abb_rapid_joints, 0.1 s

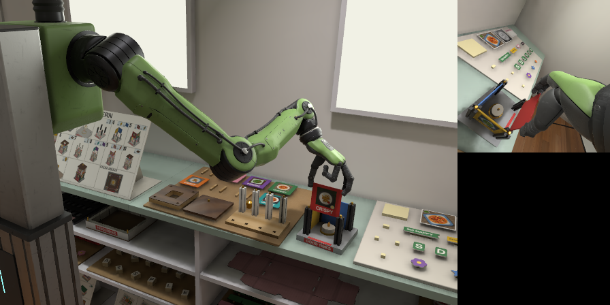R joints 24 42 80 -103 69, 466 -553 185, -13 -1 -99, 3 -100 0, 79, tips 15 -1 124, 24 90 125, 6 96 125, -10 42 59. Torso joints 741. Base. Camera -599 -850 685, 81 47 -35, 51 -86 1
MoveAbsJ [23.7,41.6,80.0,-103.5,68.5], vmax, fine, tool0;
g_MoveTo 79.4;
Set_thumb [14.9,-1.2,124.4];
Set_index [23.5,90.2,125.2];
Set_middle [6.4,96.1,125.2];
Set_ring [-10.0,42.2,58.9];
Set_torso [741.4];
Set_base [0.0,0.0,0.0];

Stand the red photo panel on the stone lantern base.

MoveAbsJ [22.9,41.6,80.2,-103.2,69.0], vmax, fine, tool0;
g_MoveTo 64.1;
Set_thumb [14.6,4.3,125.0];
Set_index [23.6,90.1,125.3];
Set_middle [6.4,90.5,125.2];
Set_ring [-10.0,41.4,59.6];
